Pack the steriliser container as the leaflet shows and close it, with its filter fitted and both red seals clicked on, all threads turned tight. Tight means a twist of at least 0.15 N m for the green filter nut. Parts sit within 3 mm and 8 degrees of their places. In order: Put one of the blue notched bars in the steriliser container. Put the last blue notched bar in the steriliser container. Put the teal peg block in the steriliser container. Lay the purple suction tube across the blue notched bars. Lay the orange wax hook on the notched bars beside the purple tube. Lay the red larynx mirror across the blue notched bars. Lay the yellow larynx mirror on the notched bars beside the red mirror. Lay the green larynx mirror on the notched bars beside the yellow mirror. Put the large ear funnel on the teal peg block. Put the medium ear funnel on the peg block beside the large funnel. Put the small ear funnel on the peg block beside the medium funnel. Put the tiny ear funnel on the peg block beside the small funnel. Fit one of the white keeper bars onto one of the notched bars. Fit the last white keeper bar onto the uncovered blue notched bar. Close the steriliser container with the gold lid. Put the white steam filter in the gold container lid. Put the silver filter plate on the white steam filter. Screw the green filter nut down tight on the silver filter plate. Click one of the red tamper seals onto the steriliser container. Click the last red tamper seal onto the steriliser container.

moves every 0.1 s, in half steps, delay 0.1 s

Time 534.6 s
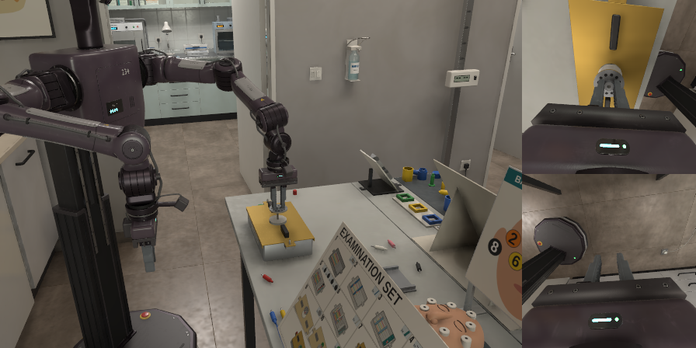C522 R431639457500600500517500401028e362542450 L509650548500600499402500479016e471554607

hold
hold
hold
hold
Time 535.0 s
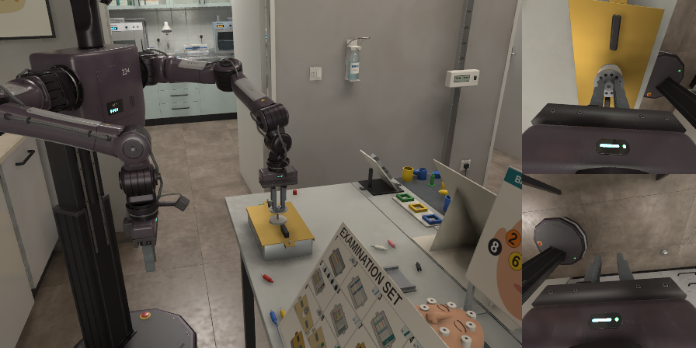C522 R431639457500600500517500401028e362543450 L509650548500600499402500479016e471554607

L497498507
hold
hold
hold
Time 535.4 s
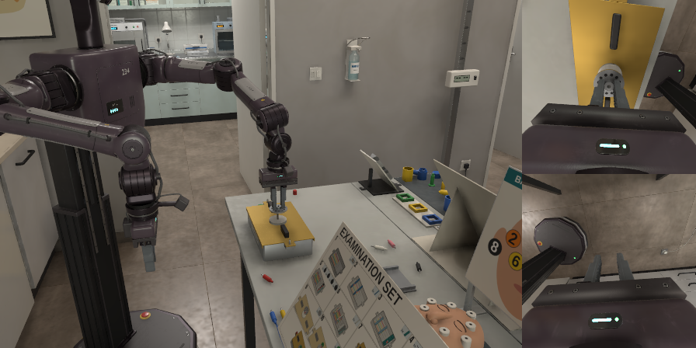C522 R431639457500600500517500401028e362543450 L509650548500600499402500479016e471554608

L497504503500502500500
L494510501
hold
L497500503
hold
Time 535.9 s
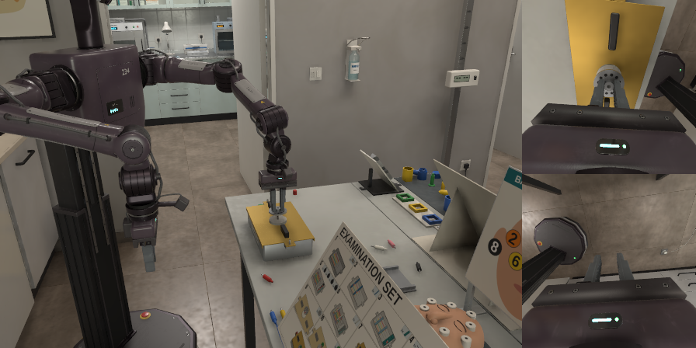C522 R431639457500600500517500401028e362543450 L509651548500600499402500480016e471554607

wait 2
L497500503502500500500
L497504503
L498508502
L499508504
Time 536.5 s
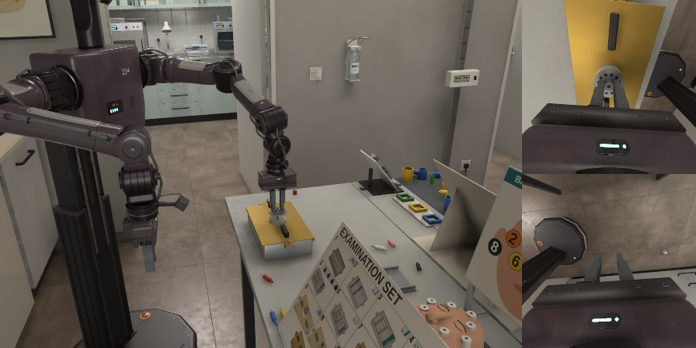C522 R431639457500600500517500401028e362543450 L509652548500600500402500480016e471555606

L497510505
L497510505
L497510503
L498510502
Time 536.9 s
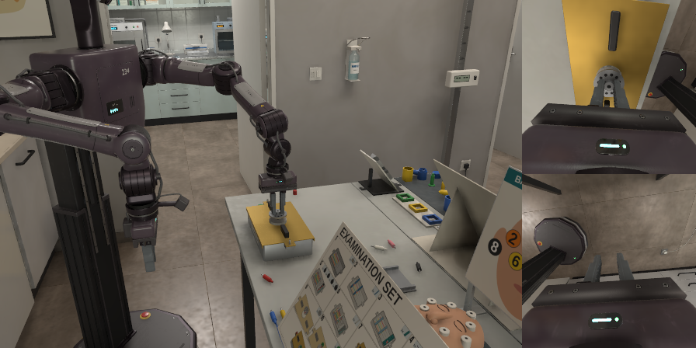C522 R431639457500600500517500401028e362543450 L509654548500600500402500480016e470557605

L498510502
L497508503
L497510505
L497510505
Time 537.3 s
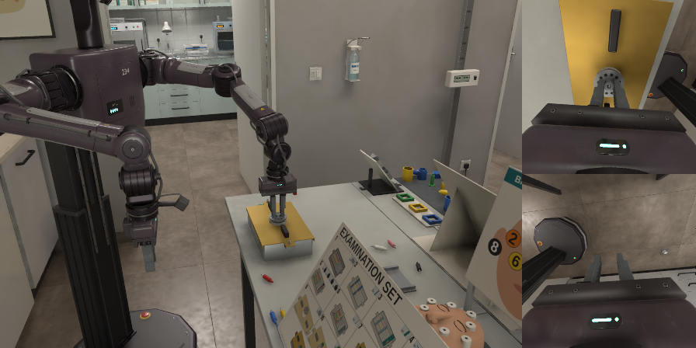C522 R431639457500600500517500401028e362543450 L509657548500600500402500480016e470558605

L498508502
L498504502
hold
L497498503
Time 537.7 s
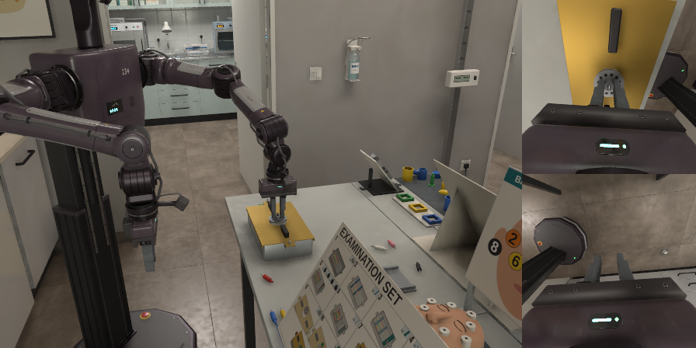C522 R430638457500600500517500401028e362542450 L509658548500600500402500480016e470559604

hold
hold
hold
hold
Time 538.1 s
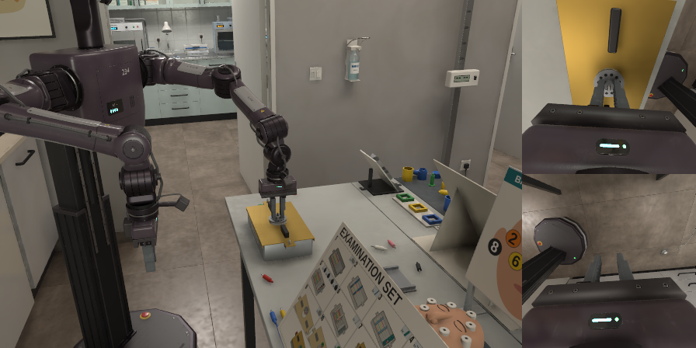C522 R431639457500600500517500401028e362543450 L509658548500600500402500480016e470559604

hold
L498498502500500500512
hold
hold
hold
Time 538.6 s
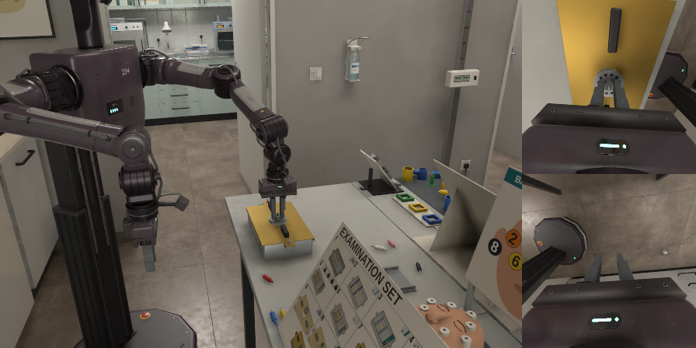C522 R431639457500600500517500401028e362543450 L509658548500600501402500480016e470559604

L497498505
hold
L497490505
L497472505
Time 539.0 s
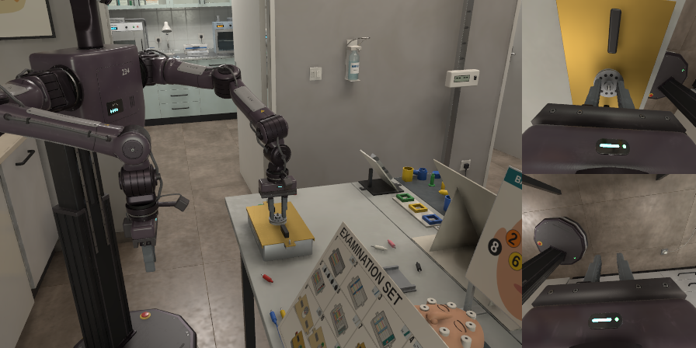C522 R431639457500600500517500401028e362543450 L509658548500600500402500480028e470558604

L497454513498500498520
L491442526
L486452556500500500500
L478476587
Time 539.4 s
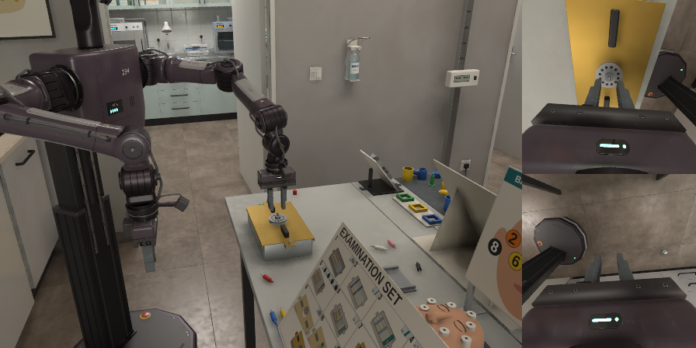C522 R431639457500600500517500401028e362542450 L508648551501600499402501480028e473552615

L472498608
L472508617e500492606
L470512619
L468512617
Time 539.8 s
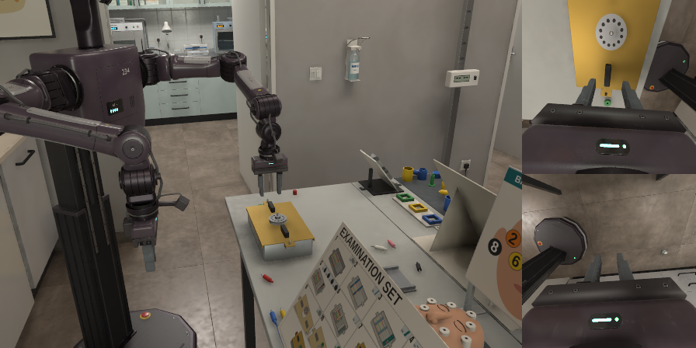C522 R431638458500600500517500401028e362542450 L502648575501600500402501480048e473550641

L471520611
L476530597
L481542572
L488550539
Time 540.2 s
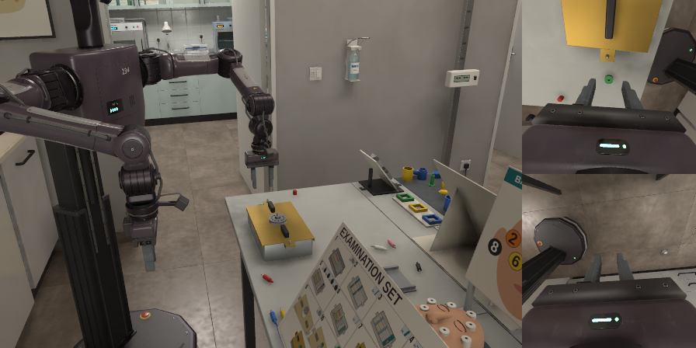C522 R431638458500600500517500401028e362542450 L497653597501600499402501480048e467552659

L495544515
L498530502
L498516500
hold
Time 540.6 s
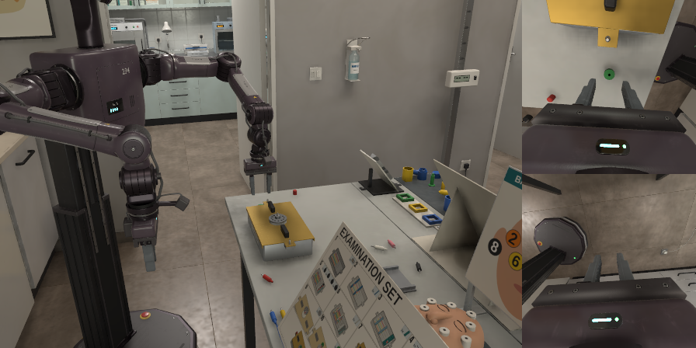C522 R431639457499600500517500401028e362542450 L496662600500600500402500480048e467555658

hold
hold
hold
hold
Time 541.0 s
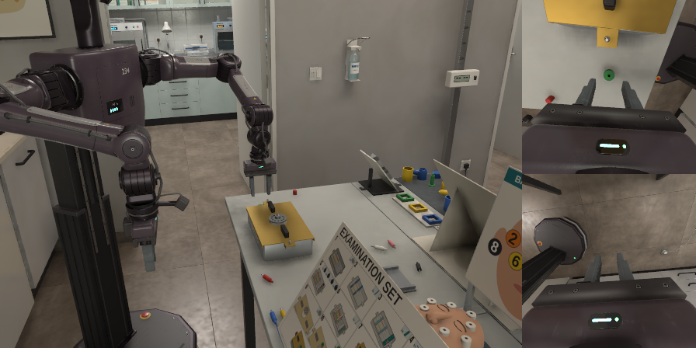C522 R431639457500600500517500401028e362542450 L496662601500600500402500480048e467555659

hold
L500500498
hold
L500498500
hold
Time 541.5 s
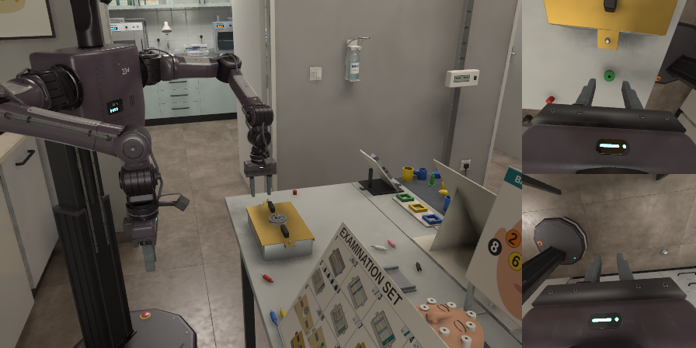C522 R431639457500600500517500401028e362542450 L496662600500600500402500480048e467555658

hold
L497516503498502500500e504500491
L495534505e505510487
L495544505
L497544503500500502500
